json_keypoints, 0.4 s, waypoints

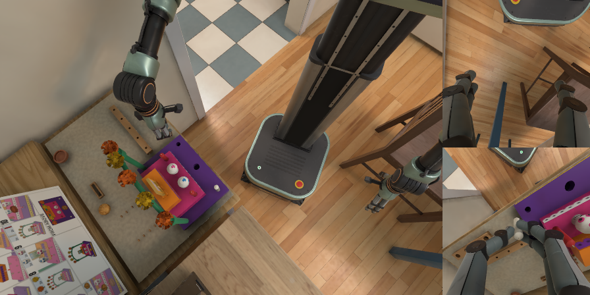R 304 -435 902, 0 0 -100, 81 59 0, 3, tips 0 -11 145, 12 8 146, -12 10 146. L 144 333 625, -3 12 -99, -100 1 4, 126, tips 0 75 145, 12 -74 147, -12 -74 147. Base. Camera 471 -112 1592, -25 -18 -95, -41 91 -7
{"right": {"points": [304.2, -434.9, 1022.4, 295.0, -441.7, 902.4, 313.3, -428.3, 902.4], "thumb": [0.0, -10.6, 145.0], "index": [11.5, 8.0, 146.1], "middle": [-11.5, 10.4, 146.3]}, "left": {"points": [148.2, 318.4, 743.7, 71.0, 334.0, 627.3, 217.0, 332.6, 622.0], "thumb": [0.0, 75.1, 145.5], "index": [11.5, -74.1, 146.5], "middle": [-11.5, -74.1, 146.5]}, "base": [0.0, 0.0, 0.000]}

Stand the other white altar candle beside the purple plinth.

{"right": {"points": [315.1, -403.1, 1008.1, 306.8, -408.8, 888.1, 323.0, -397.0, 888.1], "thumb": [0.0, -4.9, 142.5], "index": [11.5, 3.5, 144.4], "middle": [-11.5, 5.7, 144.3]}, "left": {"points": [148.4, 318.9, 743.4, 71.2, 334.4, 627.1, 217.2, 333.0, 621.7]}, "base": [0.0, -0.1, 0.000]}
